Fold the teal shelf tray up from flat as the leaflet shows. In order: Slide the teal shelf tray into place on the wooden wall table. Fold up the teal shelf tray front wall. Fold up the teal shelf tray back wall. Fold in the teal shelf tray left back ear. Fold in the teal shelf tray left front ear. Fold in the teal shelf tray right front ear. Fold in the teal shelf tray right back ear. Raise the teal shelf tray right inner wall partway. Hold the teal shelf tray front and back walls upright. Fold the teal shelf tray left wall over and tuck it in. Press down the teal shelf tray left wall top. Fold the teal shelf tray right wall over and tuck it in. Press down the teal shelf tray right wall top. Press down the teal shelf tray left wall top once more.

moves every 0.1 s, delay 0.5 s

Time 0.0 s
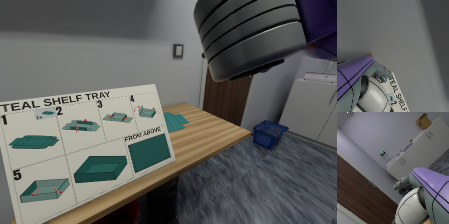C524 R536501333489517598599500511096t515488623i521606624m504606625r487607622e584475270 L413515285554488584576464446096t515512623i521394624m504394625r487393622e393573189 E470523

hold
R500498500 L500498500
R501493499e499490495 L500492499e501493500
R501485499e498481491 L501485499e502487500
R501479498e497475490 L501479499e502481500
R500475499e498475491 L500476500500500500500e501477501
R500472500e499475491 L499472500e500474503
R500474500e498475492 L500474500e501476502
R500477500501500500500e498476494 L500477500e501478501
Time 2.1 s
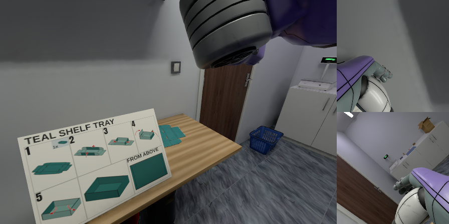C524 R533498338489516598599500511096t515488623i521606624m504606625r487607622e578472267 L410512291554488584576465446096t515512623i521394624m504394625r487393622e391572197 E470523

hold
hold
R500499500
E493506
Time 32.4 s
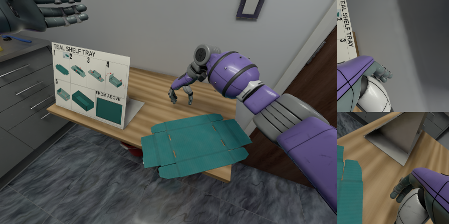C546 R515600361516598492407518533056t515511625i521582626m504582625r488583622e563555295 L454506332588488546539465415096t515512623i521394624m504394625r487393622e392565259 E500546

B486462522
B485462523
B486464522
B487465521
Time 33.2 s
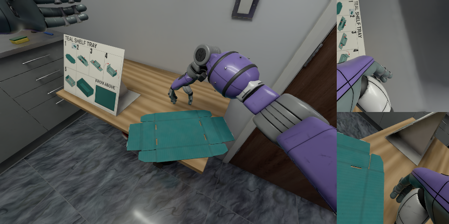C546 R515600361516598492407518533056t515511625i521582626m504582625r488583622e564555295 L454506332588488546539465415096t515512623i521394624m504394625r487393622e393565259 E500546

B492480512
B494484509
B496489507
B498493504
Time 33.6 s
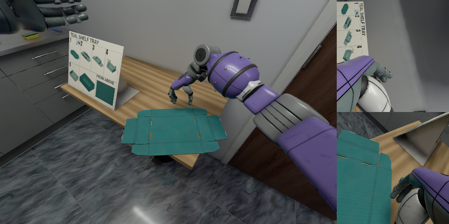C546 R514600361516598492407518533056t515511625i521582626m504582625r488583622e563555295 L454505332588488546539465415096t515512623i521394624m504394625r487393622e392565259 E500546

hold
hold
hold
hold
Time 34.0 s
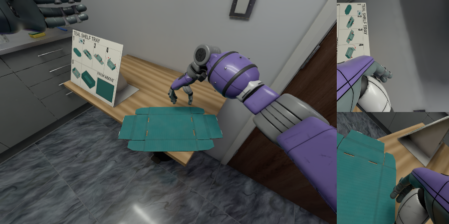C546 R514600361516598492407518533056t515511625i521582626m504582625r488583622e563555295 L454505332588488546539465415096t515512623i521394624m504394625r487393622e392565259 E500546

hold
hold
Li499500500m500507500r500502500
Li497500500m500533494r500520501
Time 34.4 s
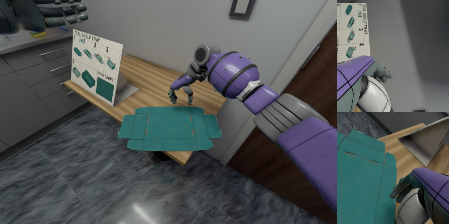C546 R515600361516598492407518533056t515511625i521582626m504582625r488583622e564555295 L454506332588488546539465415096t515512623i521394624m504394625r487393622e392565259 E500546

Li495500500m501555473r501551487
Li495500500m502550457r502562457
Lm502527461r502541448
hold
Lm500502493r501501484
Lm500500495
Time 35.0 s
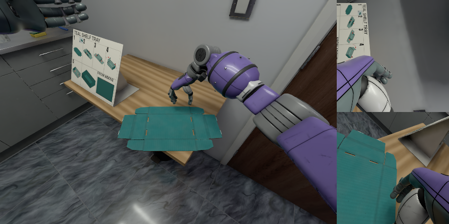C546 R515600361516598492407518533056t515511625i521582626m504582625r488583622e563555295 L454506332588488546539465415091t515512623i519394624m504417622r487407623e392565259 E500546

Lr500500497
hold
hold
hold
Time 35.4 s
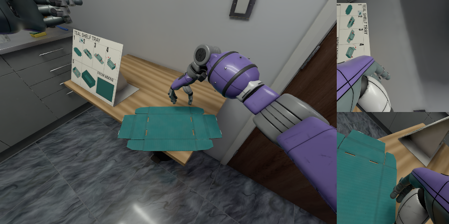C546 R515600361516598492407518533056t515511625i521582626m504582625r488583622e563555295 L454506332588488546539465415072t515512623i515395624m506457579r490460570e392565259 E500546

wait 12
L505514501502502507500t500498501i500502501
L510528503504504514500i500504501
L512534504505504517500t500497501i500506502
L512533504506504517500t500497501i500504501
L512533503506504518500t500496501i500504501
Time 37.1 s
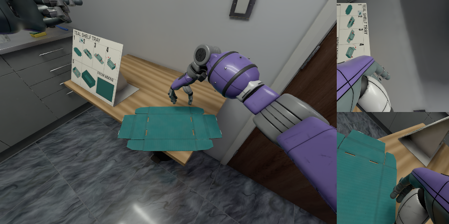C546 R515600361516598492407518533056t515511625i521582626m504582625r488583622e563555295 L454506332588488546539465415072t515512623i515395624m506456575r490460566e392565259 E500546

L512534503505504518500t500490502i500510502m500500498r500500498
L512534503505505517500t500496500i500501500m500500499r500499500
L513534503505505517500t500491502i500509501m500500499r500500499
L513534504505504518500t500503499i500496499m500500501r500500501
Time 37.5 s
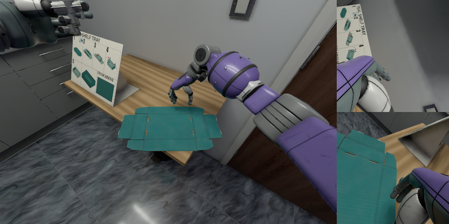C546 R515600361516598492407518533056t515511625i521582626m504582625r488583622e563555295 L458517333591503541541477412067t515510624i515399625m506456575r490460566e392568254 E500546

L513533503505504517500t500500499i500500499
L513533503505504517500t500502498
L513533503505504517500t500499499i500502499
L513533503505504517500t500496500i500502500
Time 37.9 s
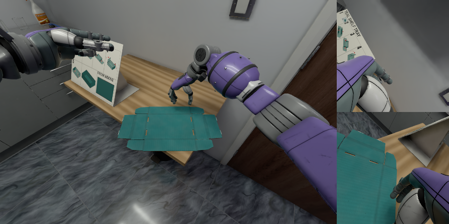C546 R515600361516598492407518533056t515511625i521582626m504582625r488583622e563555295 L463532334590523536538495408056t515502625i515405627m506456573r490460565e391570251 E500546

L513534502505505517500t500491501i500508501m500500499r500500499
L513534500505505517500t500498500i500502500m500500501r501500500
L514535497506504518500t500498498i500502496m500500501r500500501
L514534491506504518500t500498495i500501494r500500501
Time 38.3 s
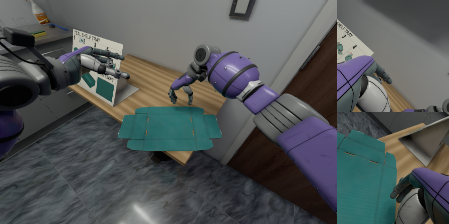C546 R515600361516598492407518533056t515511625i521582626m504582625r488583622e563555295 L469547336584543534532511406055t515502624i515407626m506456574r490460566e392572251 E500546

L514533485505504517500t500490499i500508500m500500498r500500499
R501503500 L514534483505504517500t501478499i502520499m500500497r500500497e503508494
R502506500 L514534483505504517500t500500497i500503492m500501500r499500500
R503508500 L515535482505505517500t499505493i499495492m500500501r500500501
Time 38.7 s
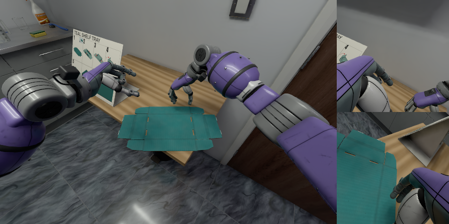C546 R515600361516598492407518533056t515511625i521582626m504582625r488583622e563555295 L474562336573560532521525405047t516496625i515412626m506456574r490460566e395575251 E500546

R503508500 L515535482505505517500t499509493i499491492
R503508500 L514534482505504517500t499500492i499499495
R503508500 L514534482505504517500t500494499i500506499m500500499
R503507500 L515534482505504517500t501484497i502515496m500500497r500500497
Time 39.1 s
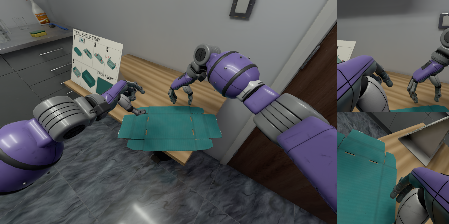C546 R515600361516598492407518533056t515511625i521582626m504582625r488583622e564556295 L479577330558574534507537407026t516482623i516426623m506456573r490460564e397579249 E500546

R503507500 L515536482505504518500t501497493i501503495m500500501r500500501e514514493
L515536482505505518500t501502493r500500501e514513493
R500502500 L514534483505504516500t500505495m500500502e514513492
R499501500500499501500 L508521489503502510500t500501499e509509495
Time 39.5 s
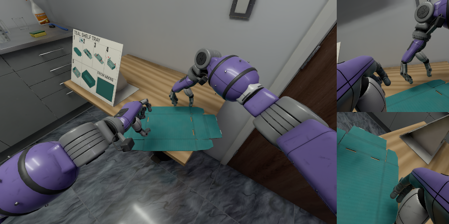C546 R516603361516598492407518533056t515511625i521582626m504582625r488583622e564557294 L485592323540584537491543410036t515488613i515419612m506456574r490460566e401585245 E500546

L503508495501501504500t500499499e504504498
R500500500500500500500
hold
hold
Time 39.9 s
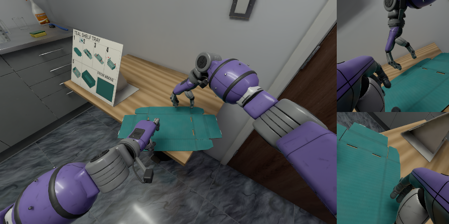C546 R517606361516598492407518533056t515511625i521582626m504582625r488583622e564558294 L490607315520589541474546415028t516483607i516424608m506456574r490460566e407591242 E500546

R500510500 L500510500
R500520500 L500520500
R500521500 L500524500
R500516500 L500522500
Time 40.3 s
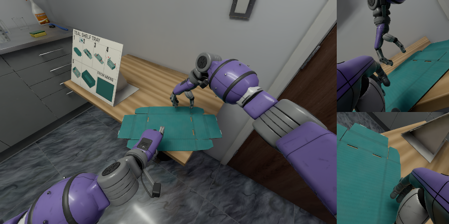C546 R517606361516598492407517533056t515511625i521582626m504582625r488583622e564558294 L491611313515589543470546416028t516482606i516423607m506456574r490460566e408592241 E500546

R500514500 L500514499
R501514500
R502514499
hold
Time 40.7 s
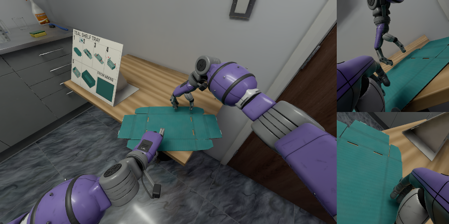C546 R517611361516598492407518533056t515511625i521582626m504582625r488583622e563560293 L491616313515589543470545416028t516482606i516423607m506456574r490460566e409593239 E500546

Ri500505501m499503501
Rm499504501
Ri500506501m499505501
Ri501507501
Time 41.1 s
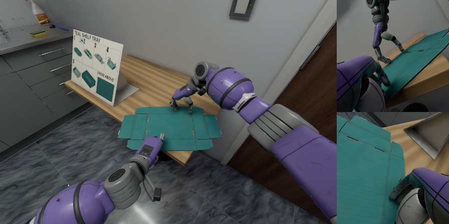C546 R516614362514599494407515533053t515511625i521579625m504580625r488583622e562561294 L491621314515589543470546416028t516482606i516423607m506456574r490460566e409594238 E500546

Ri501508501m500506502 L500500503
L500501504
Ri500509501
Ri500509501m500506502
hold
Ri500510501 L500500501
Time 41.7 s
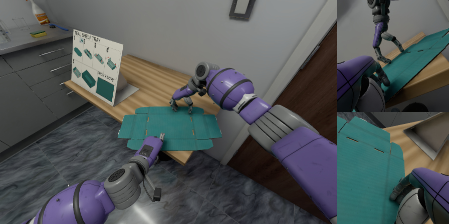C546 R516614362513599494407514533053t515511625i521579625m504581625r488583622e562562293 L491621313515589543470546416028t516482606i516423607m506456574r490460566e409594238 E500546

Rm499506501 L500500503
Ri500511500 L500500507
Rm499506501 L500500510
Ri500512500 L500500510
Ri500512500m500506501 L500501510
L500501510e500497508
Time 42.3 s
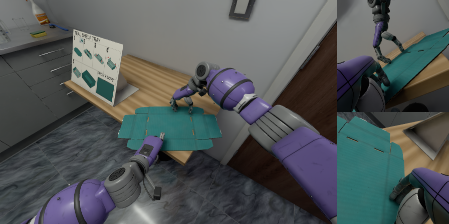C546 R516614362513599494407514533054t515511625i521580626m504581625r488583622e562562293 L491621314515589543470546416028t516482606i516423607m506456574r490460566e409594238 E500546

Ri500513500 L500498509
L499495506
L499491503
L500489503499500500500
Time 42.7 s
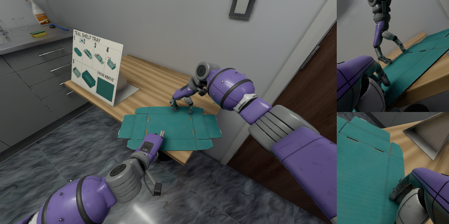C546 R516614362513599494407514533055t515511625i521580626m504582625r488583622e562562293 L491621317515589543470546416028t516482606i516423607m506456574r490460566e410594240 E500546

Ri499513500 L500486504497500501500
Ri499514499 L500482506494500502500
Rm499506502 L500475507493500503500
L500471509494500502500
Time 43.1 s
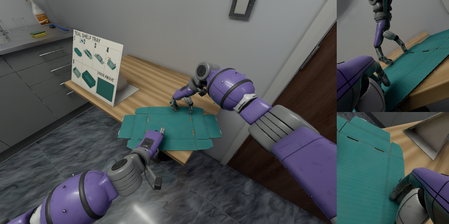C546 R516614362513599494407514533055t515511625i521581626m504583625r488583622e562562293 L491619320515589543470546416028t516482606i516423607m506456574r490460566e410593243 E500546

L500467512495500502500e504487530
Ri500514500 L500466515495500502500
L500467517495500502500
Rm500505502 L500469519495500501500
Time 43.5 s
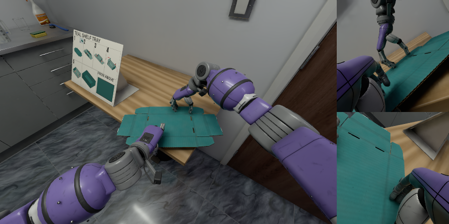C546 R516614362513599494407514533056t515511625i521581625m504583625r488583622e562562294 L491612321514591538470540414028t516483606i516423607m506456574r490460566e410591250 E500546

Ri500514499 L500486511
L500513495501500499500
L499533484504500499500t499500500
L499540482505500498500
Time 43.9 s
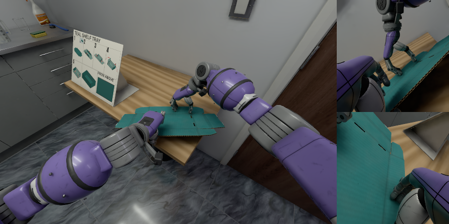C546 R516614362513599494407514533056t515511625i521582625m504583625r488583622e562562293 L491599325511594532469533411028t516483607i516423607m506456574r490460566e413585262 E500546

R501505496 L500536487505500498500e492511471
R501490492498499497500 L500526493503500499500
R501482483498495497500i500506500 L500517497
R500482473499489498500i500492501m501499500 L500513497502500499500t501500500
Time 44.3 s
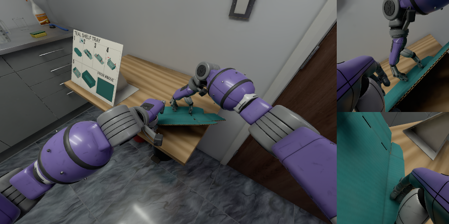C546 R516614362513599494407514533057t515511625i521583625m504583625r488583622e562562293 L491597326511595530469532411028t516483606i516423607m506456574r490460566e412587260 E500546

R500491464499484499500i500488501m500496499 L500514497
R500497460498481500500i500489501 L500515498502500500500
R501502465498483500500i500495500m500497499e517506491 L500511499501500500500
R501507473498487500500 L500506499
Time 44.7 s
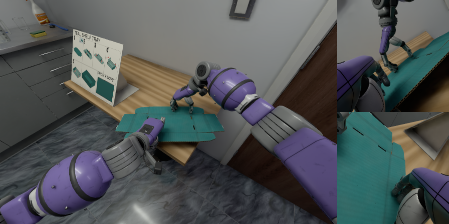C546 R517611359515599493406516531065t515511625i521595624m503587627r488583622e566562292 L491610321513593536469538413028t515483607i516423607m506456574r490460566e410590250 E500546

R500512484499492500500
R500517492
R500519498 L500497501501500500500
R500518500 L500491504502500499500
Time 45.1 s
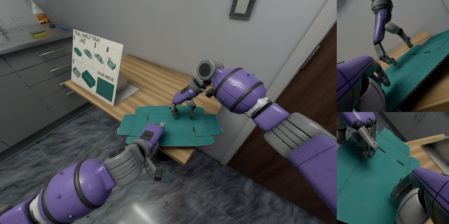C546 R517607345517598496402517509057t515511625i521584626m504584626r488583622e575565288 L491615320513592538469540414028t516483607i516423607m506456574r490460566e410592246 E500546

R501517500 L500485508
R502515500 L500482512t499498498
Rm500504501 L500483516500500500500
Ri500505501 L500486519t499497497
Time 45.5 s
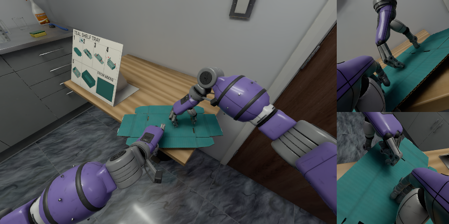C546 R517612339517598497401517499056t515511625i521582625m504583626r488583622e576568286 L491616320513592538470540414029t517483607i516423607m506456574r490460566e410592246 E500546

Ri500506501m500505501 L500491521
Rm500506501 L500495523t498496497e503493517
Ri500507501m500507502 L500499523
Ri500508501 L500503521
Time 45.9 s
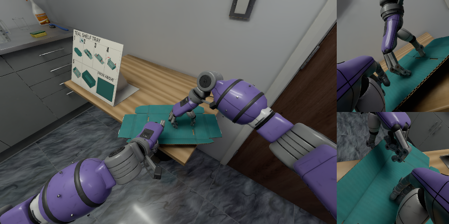C546 R516614340515599498401515499053t515511625i521579625m504579624r488583622e575569286 L491611324514591540470542415030t517485608i516423607m506456574r490460566e411591250 E500546

Rm500507502 L499506517
Ri500508501m500508502 L499506514
Ri500509501 L499506510
Lt498500499
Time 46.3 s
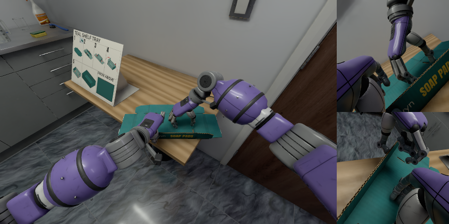C546 R516614340514599498401514499053t515511625i521579625m504580624r488583622e576569286 L491608332514590540470543415028t517483607i516423607m506456574r490460566e412589256 E500546

Ri500509501m500508502 L499497502
R502514499i500510501 L498485498t498501499
Rm500509502 L496481501498500501500t499502500
L495485510494500502500
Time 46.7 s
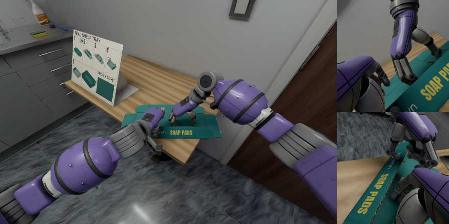C546 R516614340514599498401514500054t515511625i521580625m504581625r488583622e576569286 L491609337514591540470542415026t516481606i516423607m506456574r490460566e413588258 E500546

Ri500510500 L494495523489500504500t501502500
L493504536485500506500t501502500
Ri501511500 L493510544483500506500t501501500e516476538
L493511546483500506500
